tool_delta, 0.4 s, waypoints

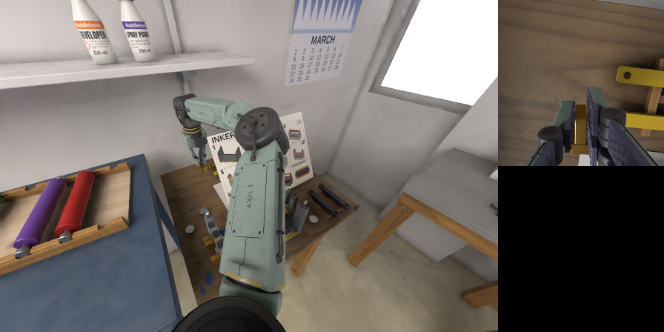R -215 449 577, 0 100 1, 78 0 62, 10. Base. Head -15 39. Camera 1355, 0 64 77, 100 0 0

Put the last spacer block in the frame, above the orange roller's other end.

R383433426494500551490 B500500500
